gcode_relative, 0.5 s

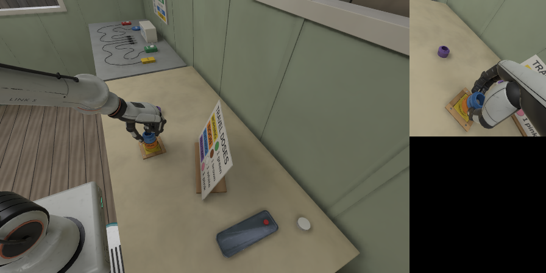R 407 266 82, 0 1 -100, 96 28 0, 38, tips 21 36 176, 34 93 177, 9 98 177, -15 60 79, -31 59 72. Base. Camera 368 -295 625, 32 61 -72, 90 -44 4

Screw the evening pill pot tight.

G91 G1 X2.0 Y1.0 Z-0.9 A0.0 B0.0 C-39.5 S23.4
